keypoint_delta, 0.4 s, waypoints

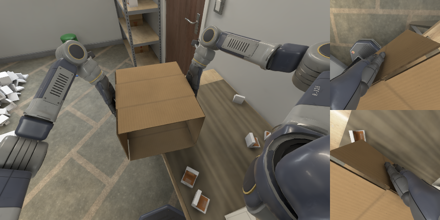R 36 420 462, -87 41 -28, 44 89 -5, 29, tips 56 104 74, 27 144 97, 4 153 102, -18 145 98, -40 123 85. L -137 419 422, 90 41 15, 37 -89 25, 29, tips 56 -104 74, 27 -143 97, 4 -154 102, -18 -145 97, -40 -123 86. Base. Head -20 50. Camera 679, 0 77 64, 100 0 0

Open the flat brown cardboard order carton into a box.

R496502499506507500491481501t500500500i499498502m500494507r500498502l500500500 L503502500500498499505491502t499500500i499502502m500506506r500503503l500500500 B503507488 E499500
